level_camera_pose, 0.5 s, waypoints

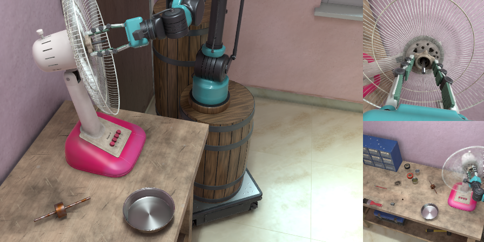R -262 636 1083, -97 20 -13, -24 -79 56, 49. Camera 1937, 0 66 75, 100 -1 0
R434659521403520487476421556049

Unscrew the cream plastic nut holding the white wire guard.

R434659521403519487477421557070
